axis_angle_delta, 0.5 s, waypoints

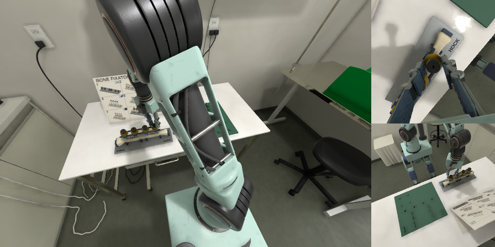R 463 171 898, 1 -1 -100, -68 -74 1, 36. Base. Camera -5 115 1421, 62 -16 -76, -26 -97 0

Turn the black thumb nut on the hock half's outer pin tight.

position: -0.1 0.0 0.0; rotation: 0.00 0.02 1.00 59.6
base: 0.0 0.0 0.0
